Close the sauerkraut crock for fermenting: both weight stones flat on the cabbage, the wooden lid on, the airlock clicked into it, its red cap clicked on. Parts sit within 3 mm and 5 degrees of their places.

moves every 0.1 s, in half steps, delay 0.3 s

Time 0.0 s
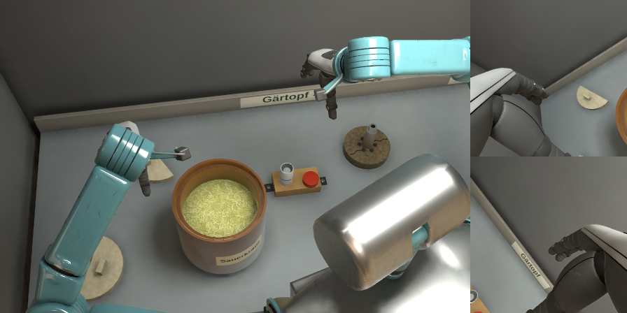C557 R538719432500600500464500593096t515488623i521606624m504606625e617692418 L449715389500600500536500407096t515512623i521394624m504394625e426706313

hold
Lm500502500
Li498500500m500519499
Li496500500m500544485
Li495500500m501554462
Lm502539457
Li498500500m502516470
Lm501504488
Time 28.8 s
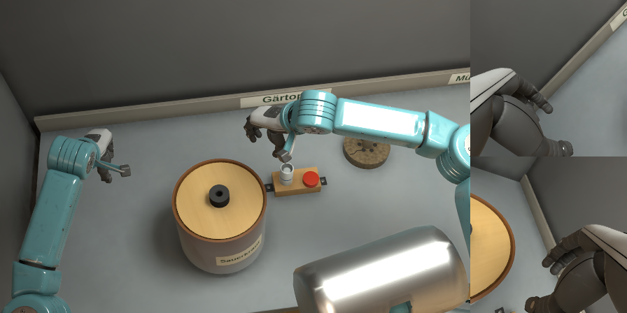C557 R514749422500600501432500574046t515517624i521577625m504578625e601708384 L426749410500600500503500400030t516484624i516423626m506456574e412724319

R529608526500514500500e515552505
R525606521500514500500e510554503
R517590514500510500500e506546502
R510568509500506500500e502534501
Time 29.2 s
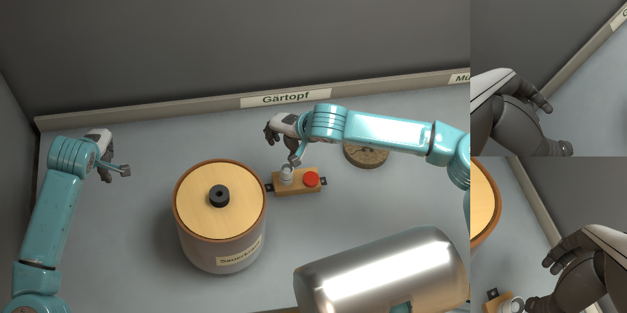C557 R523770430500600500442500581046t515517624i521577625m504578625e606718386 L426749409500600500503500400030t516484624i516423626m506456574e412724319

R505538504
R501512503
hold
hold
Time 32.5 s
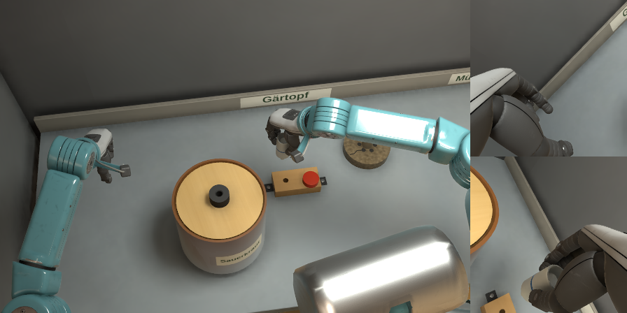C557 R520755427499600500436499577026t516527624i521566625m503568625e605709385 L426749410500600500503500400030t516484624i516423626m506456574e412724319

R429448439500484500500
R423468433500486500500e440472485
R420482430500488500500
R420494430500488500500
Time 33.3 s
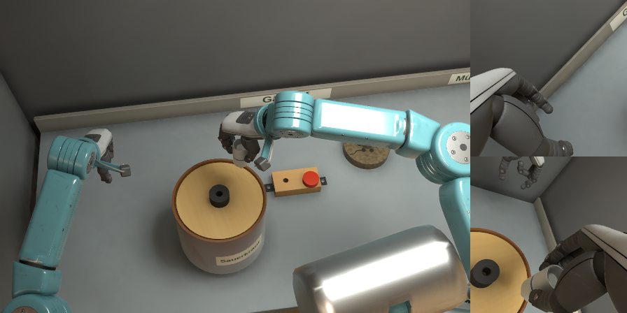C557 R493735403500600500422500562026t516527624i521566625m503568625e582698378 L426749410500600500503500400030t516484624i516423626m506456574e412724319

R495522496499498502500
R498508499
Rm501491497
hold
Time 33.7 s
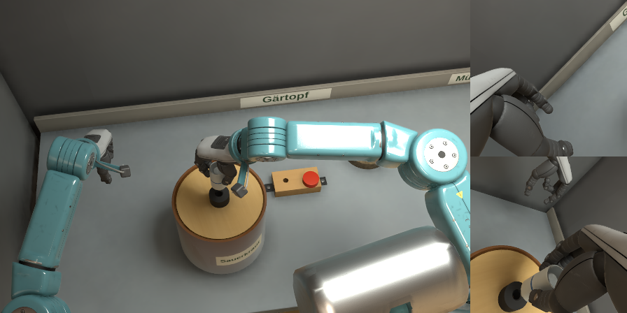C557 R485740396500600500419500559026t515527624i521566625m503568625e578699377 L426749410500600500503500400030t516484624i516423626m506456574e412724319

hold
hold
R500504500498500499500
R500508500
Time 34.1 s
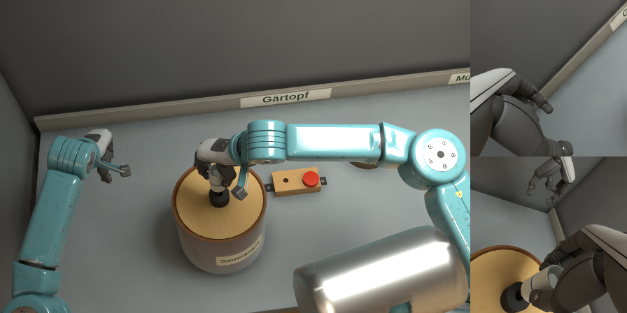C557 R485741396499600500419499559026t515527624i521566625m504568625e578699377 L426749410500600500503500400030t516484624i516423626m506456574e412724319

R500512500
R500512500
R500510500
R500510500
R500512500
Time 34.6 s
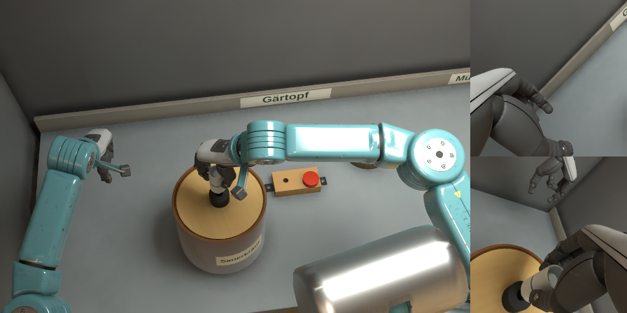C557 R485743396500600499419500559026t515527624i521566625m504568625e578700377 L426749410500600500503500400030t516484624i516423626m506456574e412724319

R502512501
R502512501
R500512500
R500512500
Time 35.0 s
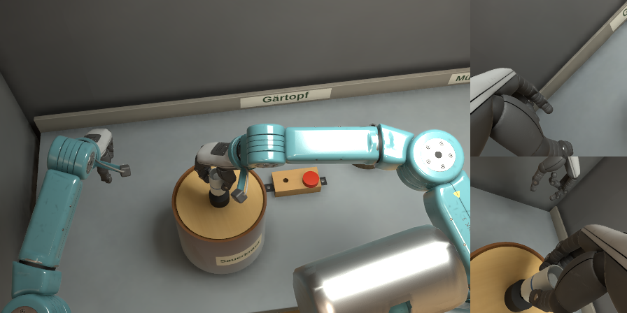C557 R485745396500600499419500559026t515527624i521566625m504568625e578701378 L426749410500600500503500400030t516484624i516423626m506456574e412724319

R500510500
R500510500
R500512500
R500512500
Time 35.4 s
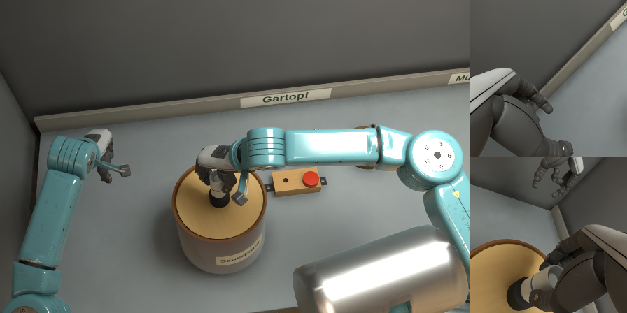C557 R485748396500600499419500559026t515527624i521566625m504568625e578702378 L426749410500600500503500400030t516484624i516423626m506456574e412724319

R500512500
R499516502t502525492i499484495m501490497
R499520502499500497500t502528490i499482494m501489497
R500524500t502529489
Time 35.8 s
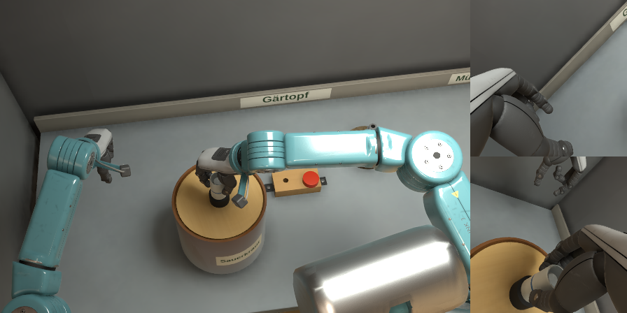C557 R485749396499600500419500559025t515527624i521566625m504568625e578703379 L427749409500600500503500400030t516484624i516423626m506456574e412724319

R500530500
R501534503t503529490i499481494
R501536503
R499502502500500500500
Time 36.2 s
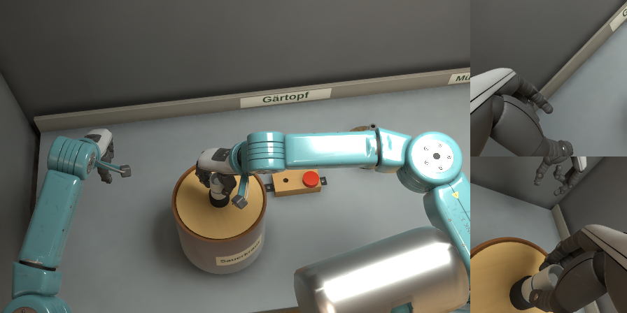C557 R485749396499600500419500559025t515527624i521566625m504568625e578704379 L427749409500600500503500400030t516484624i516423626m506456574e412724319

R499500502499500497500
hold
hold
L500500500
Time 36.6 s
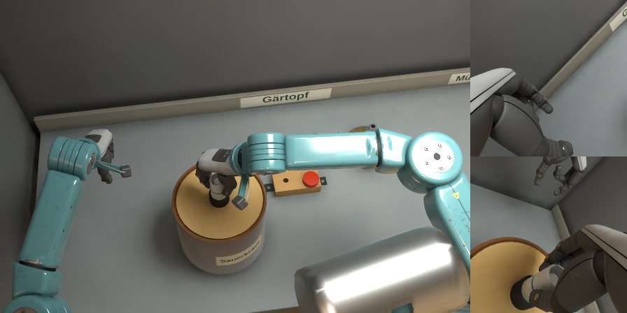C557 R485749396499600500419499559025t515527624i521566625m504568625e578704379 L426749409500600500503500400030t516484624i516423626m506456574e412724319

hold
Rt502521494i499487496m500492498
R502506501t500506499i500496499m500498499
Rt500499500i500501500m500501500
Rt500499500i500501500m500501500
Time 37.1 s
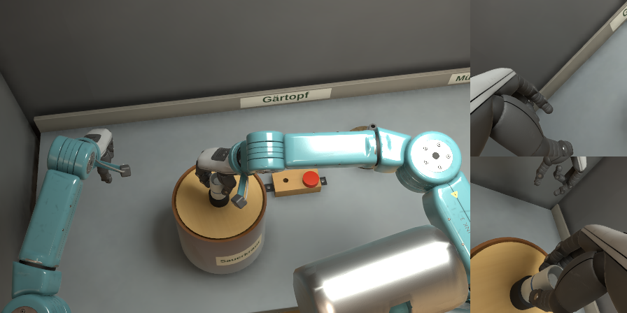C557 R485749396499600500419500559027t515526624i521566625m504568625e578704379 L426749409500600500503500400030t516484624i516423626m506456574e412724319

R502504501t500499500i500502500m500502500
R500500500t500498500i500502500m500502500
R500490500t500494500i500506500m500506500
R500470500t500491500i500509500m500508500
R502448501t500494500i500507500m500505500
R504422501
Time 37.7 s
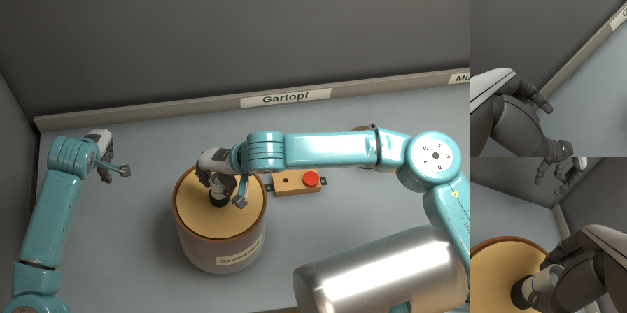C557 R485749396500600499419500559032t515523624i521569625m504571625e578703379 L426749410500600500503500400030t516484624i516423626m506456574e412724319

R512410508498504499500t500498500i500502500m500501500
R535432522500510500500t500496500i500504500m500504500e523466495
R560474536500514500500e548480509
R570524544500516500500e561500520
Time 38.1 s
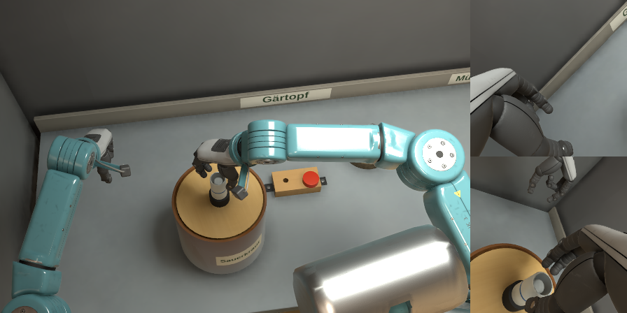C557 R485737396500600499419500559046t515516624i521577625m504577625e578698376 L426749410500600500503500400030t516484624i516423626m506456574e412724319

R568560543500516500500
R563578539500516500500
R563582539499514497500
R563582539499514497500
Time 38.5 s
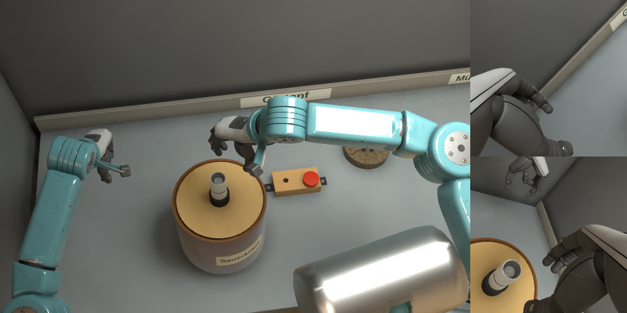C557 R497734404500600499426500567053t515513624i521581625m504581626e589697380 L427749410500600500503500400030t516484624i516423626m506456574e412724319

R564582537500516500500e555534513
R564582537500516500500e551534510
R563580539500514500500e546536508
R561580539500514500500e544538506
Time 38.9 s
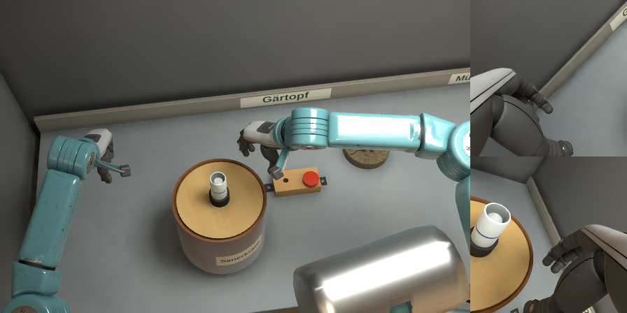C557 R511751412500600499433501574053t515513624i521581625m504581626e601705384 L426749410500600500503500400030t516484624i516423626m506456574e412724319

R563582539501516498500
R563582539501516498500
R563580539500514500500
R562582537500514500500
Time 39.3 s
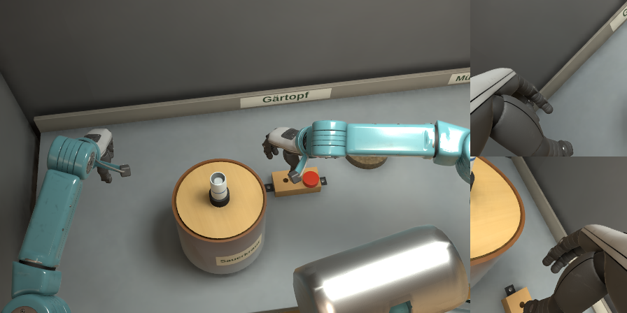C557 R524769420500600499442501581053t515513624i521581625m504581626e610713385 L426749409500600500503500400030t516484624i516423626m506456574e412724319

R557580533500514500500e526538498
R540570526500510500500
R526552517500506500500
R511528506
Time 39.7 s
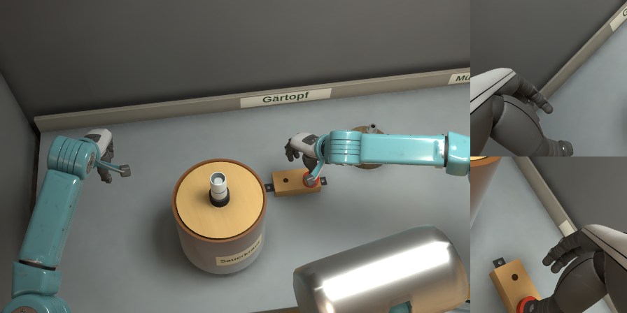C557 R537786428500600499451501587053t515513624i521581625m504581626e618722385 L426749410500600500503500400030t516484624i516423626m506456574e412724319

R504510501
hold
hold
R500516500503500499500t500502500i500499500m501499500
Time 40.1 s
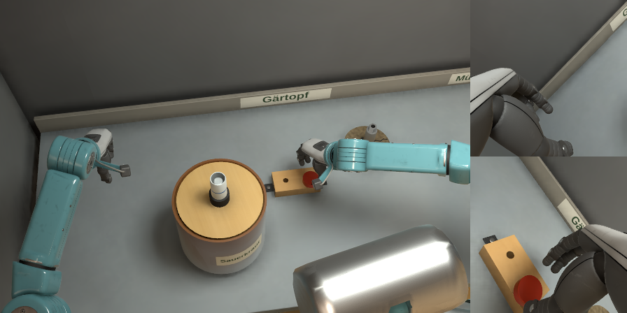C557 R542795431500600499454501589053t515513624i521581625m504581626e619726384 L426749410500600500503500400030t516484624i516423626m506456574e412724319

R498532499t500504500i500497500m501497500
R498540499t500506500i500495500m500495500
R497536501502500501500i500495500m500495500
R498524499t500504500i500495500m500495500
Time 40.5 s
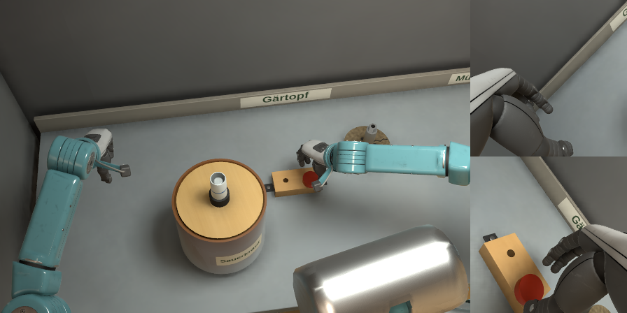C557 R542798431501600500454501589050t515515624i521580625m504580626e618728385 L426749410500600500503500400030t516484624i516423626m506456574e412724319

R500510500t500504500i500495500m500495500
Ri500495500m500495500
R500502500t500499500i500495500m500499500
Rt500501500i500499500m500499500
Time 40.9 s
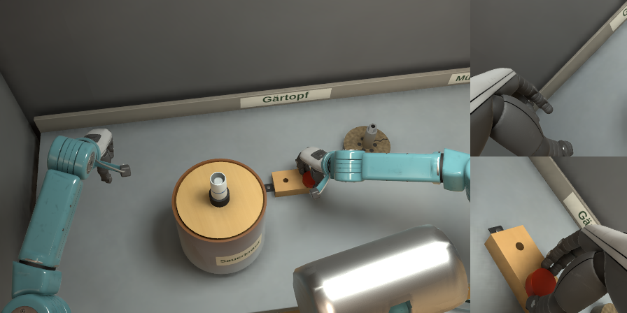C557 R541803431500600501454500589039t515520624i521573626m504574626e617731384 L426749410500600500503500400030t516484624i516423626m506456574e412724319

Rt501513497i500493498m500496498
Rt502525494i499487496m500492497
hold
Ri499487497m500492498
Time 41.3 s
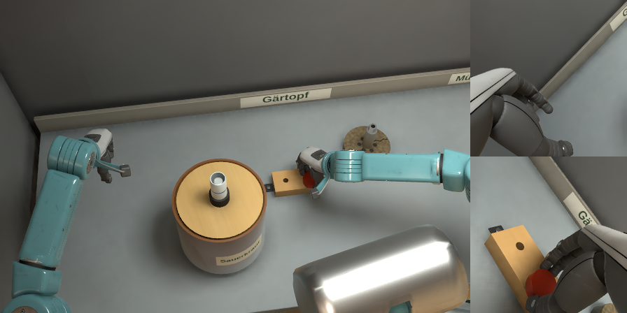C557 R541803431500600501454500589036t515520624i521570625m504572625e617732384 L426749410500600500503500400030t516484624i516423626m506456574e412724319

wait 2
R500474500e502480501
R498446499e506462502
R489418494500496500500e504450501
R479404487500492500500e500444500
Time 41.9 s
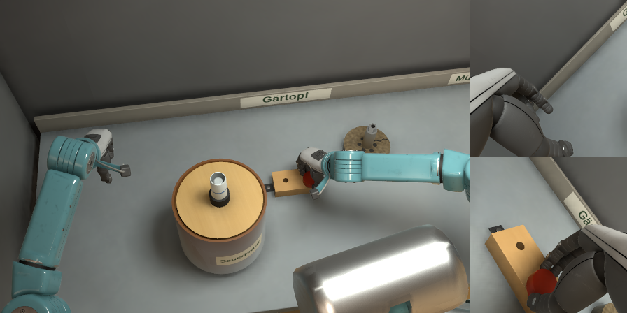C557 R541803431500600500454500589034t515522624i521570625m504572625e618730385 L426749410500600500503500400030t516484624i516423626m506456574e412724319

R472394483500488500500
R467396479500486500500
R466396481500486500500
R466396481500486500500
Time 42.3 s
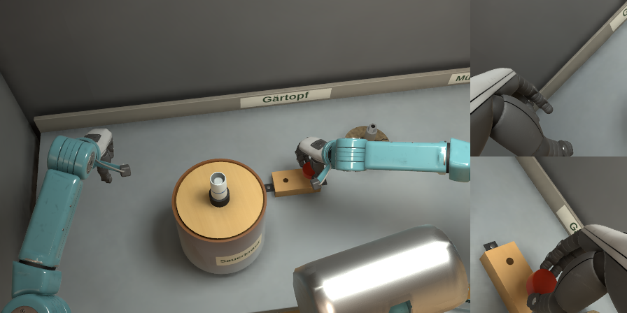C557 R538785429500600501451499587034t515522624i521570625m504572625e618719384 L426749410500600500503500400030t516484624i516423626m506456574e412724319

R467396479500486500500e479442493
R465398478498486499500
R461400477498486499500
R456404473500486500500
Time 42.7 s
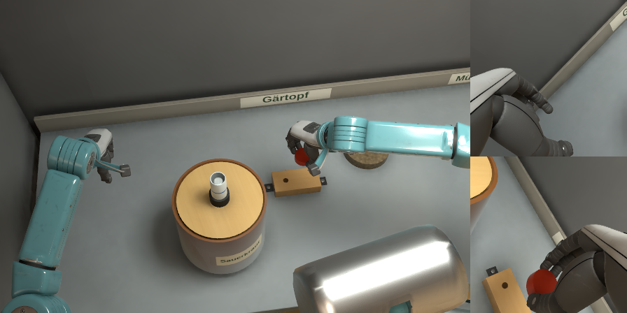C557 R531764425500600501443499582034t515522624i521570625m504572625e615708383 L426749410500600500503500400030t516484624i516423626m506456574e412724319

R445412468500486500500
R433424459500484500500
R421442453500484500500t500521495e439468487
R416460448500484500500e431474486
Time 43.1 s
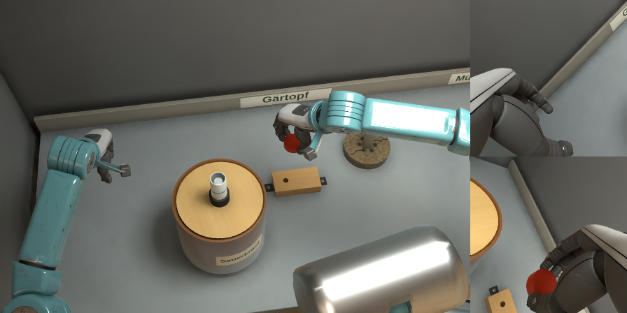C557 R523743420500600501434500575034t515522624i521570625m504572625e608699382 L426749410500600500503500400030t516484624i516423626m506456574e412724319

R411476444500486500500e425486486
R407488443499486502500e421494485
R407500444499486502500e420500482
R412512446502488501500e423502479
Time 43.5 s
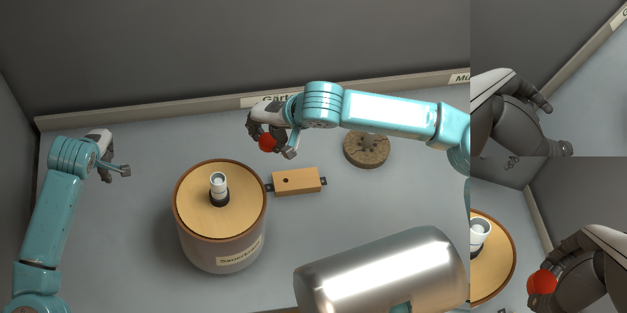C557 R506732409501600501426500567034t514522624i521570625m504572625e593694379 L426749410500600500503500400030t516484624i516423626m506456574e412724319

R437526461502492501500
R466534481
R489528494499498502500
R496516499t503521495
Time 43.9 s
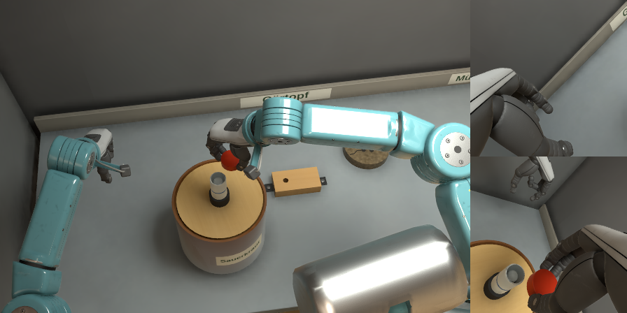C557 R488733398501600501420500560034t514522624i521570625m504572625e578695375 L426749410500600500503500400030t516484624i516423626m506456574e412724319

hold
hold
hold
R500500500
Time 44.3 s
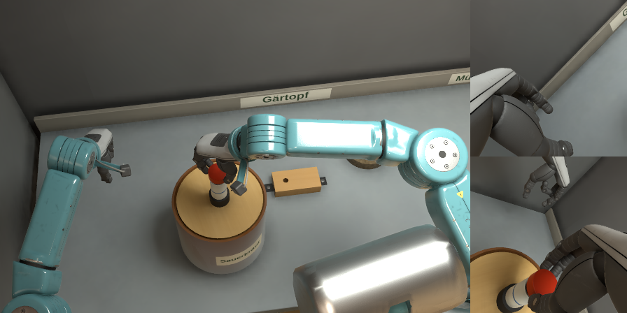C557 R485737396500600501419499559034t514522624i521570625m504572625e577697376 L427749410500600500503500400030t516484624i516423626m506456574e412724319

R501504498
R499508497501500503500
R500512500
R500512500501500503500
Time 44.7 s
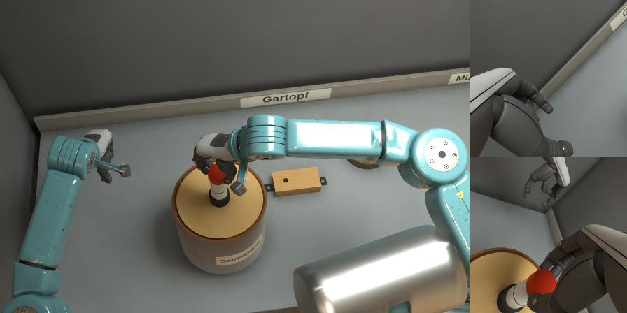C557 R485738396500600501419499559034t515522624i521570625m504572625e577697376 L426749410500600500503500400030t516484624i516423626m506456574e412724319

R500512500
R500512500
R500512500
R500512500
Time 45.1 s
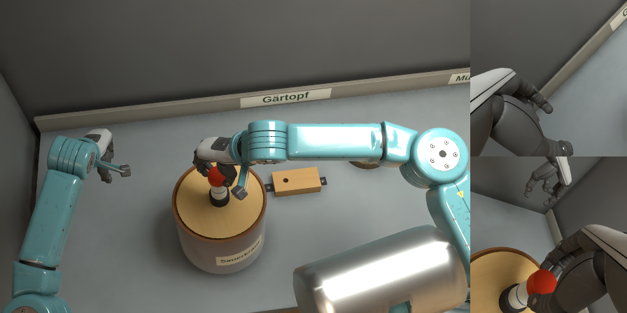C557 R485740396498600502419497559034t515522624i521570625m504572625e578698377 L426749410500600500503500400030t516484624i516423626m506456574e412724319

R500512500
R500512500
R500516500t502524493i499485496m501491497
R500520500t502528492i499483495m501490497
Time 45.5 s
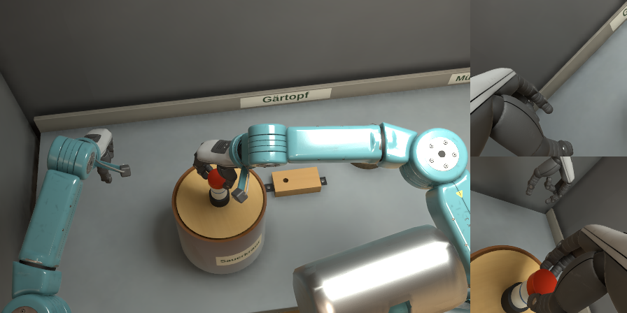C557 R485742396498600502419497559034t515522624i521570625m504572625e578699377 L426749409500600500503500400030t516484624i516423626m506456574e412724319

R499522502t502530490i499481494m501489497
R499524502
hold
R499502502500500500500t503530491
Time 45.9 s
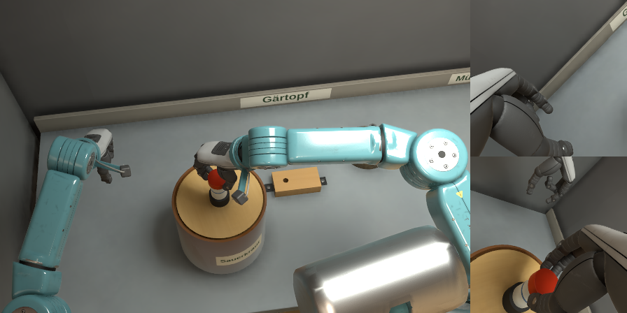C557 R484743396497600502420497559033t515522624i520569625m504571625e578699377 L427749409500600500503500400030t516484624i516423626m506456574e412724319

hold
hold
hold
hold
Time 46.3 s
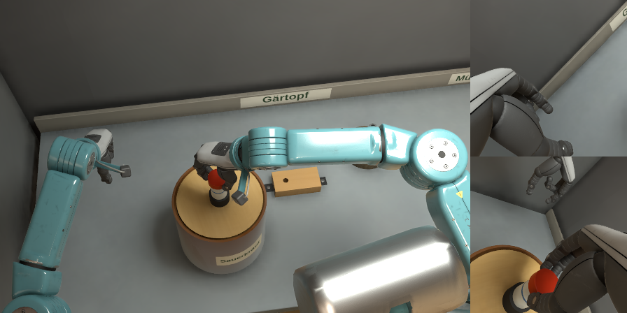C557 R484743396497600502420496559033t516522624i520568625m504571625e579699377 L426749410500600500503500400030t516484624i516423626m506456574e412724319

hold
R502504501499500497500t501523494i500486497m500492498
Rt500508498i500495499m500497499
Rt500499500i499500500m500501500
Rt500499500i499501500
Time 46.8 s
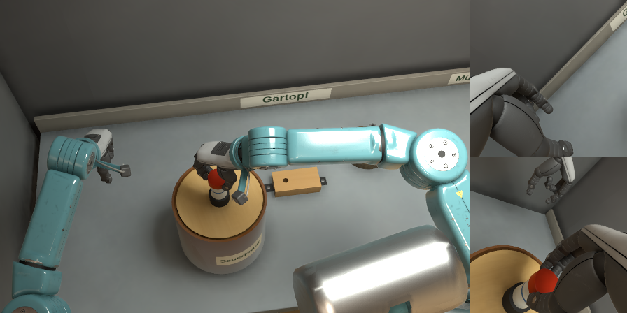C557 R484743396498600502420497559033t516522624i521569625m504571625e578699377 L426749409500600500503500400030t516484624i516423626m506456574e412724319

R502500501t500499500i500501500m500502500
R502494501t500498500i500502500m500502500
R502474501t500494500i500505500m500505500
R509454499t500496500m500503500
R536444493t500493500i500509500m500508500
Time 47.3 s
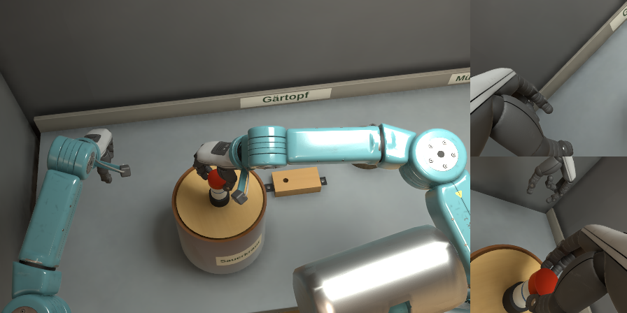C557 R485743396498600502419498559038t516520624i520571625m504574625e578699377 L426749410500600500503500400030t516484624i516423626m506456574e412724319

R571450489t499490500i501512500m501512500
R595464487t499490500i501512500e597472511
R604482485e604480509
R588490487m500502500e589492506
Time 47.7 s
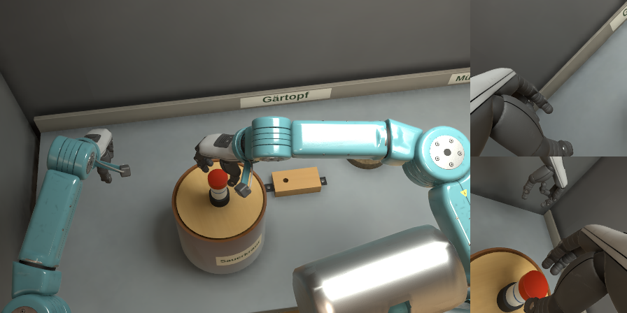C557 R490734395498600502420497559052t516513624i520580625m504581625e585694378 L426749409500600500503500400030t516484624i516423626m506456574e412724319

R566496490e565498502
R535498495
hold
R501500498
